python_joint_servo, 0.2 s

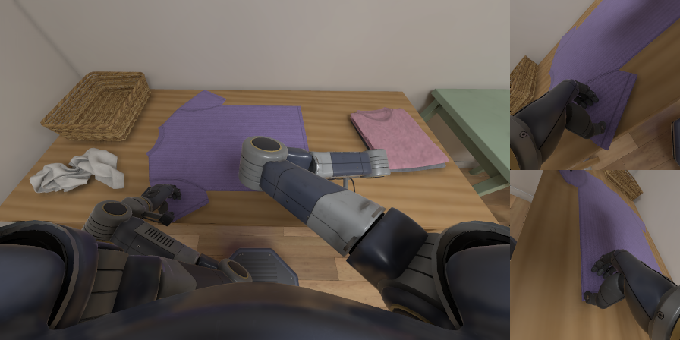R joints -38 76 112 110 -44 -103 -139, 389 -195 816, 1 0 -100, 48 87 1, 44, tips 15 17 124, 21 76 126, 4 76 125, -12 77 122, -28 79 109. L joints 95 -26 -42 133 16 -96 -61, 310 282 819, 0 0 -100, -99 11 0, 43, tips 15 -18 124, 21 -76 125, 4 -76 125, -12 -77 122, -28 -79 109. Torso joints 539. Base. Head 0 58. Camera 101 1 1386, 53 0 -85, 0 -100 0
right.servo_j([-0.667, 1.326, 1.959, 1.918, -0.765, -1.800, -2.426])
right.gripper.move(0.044)
right.move_thumb(0.015, 0.017, 0.124)
right.move_index(0.021, 0.076, 0.126)
right.move_middle(0.004, 0.076, 0.125)
right.move_ring(-0.012, 0.077, 0.122)
right.move_little(-0.028, 0.079, 0.109)
left.servo_j([1.657, -0.452, -0.731, 2.317, 0.287, -1.669, -1.066])
left.gripper.move(0.043)
left.move_thumb(0.015, -0.018, 0.124)
left.move_index(0.021, -0.076, 0.125)
left.move_middle(0.004, -0.076, 0.125)
left.move_ring(-0.012, -0.077, 0.122)
left.move_little(-0.028, -0.079, 0.109)
torso.move(0.539)
base.move(0.000, 0.000, 0.000)
head.move(0.001, 1.013)

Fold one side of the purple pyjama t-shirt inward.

right.servo_j([-0.666, 1.323, 1.963, 1.913, -0.764, -1.795, -2.426])
right.move_thumb(0.016, 0.017, 0.125)
right.move_index(0.022, 0.076, 0.126)
right.move_middle(0.004, 0.077, 0.126)
right.move_ring(-0.012, 0.076, 0.122)
left.servo_j([1.655, -0.452, -0.732, 2.313, 0.285, -1.663, -1.066])
left.move_thumb(0.015, -0.017, 0.124)
left.move_index(0.021, -0.076, 0.126)
left.move_ring(-0.012, -0.078, 0.122)
left.move_little(-0.028, -0.079, 0.110)
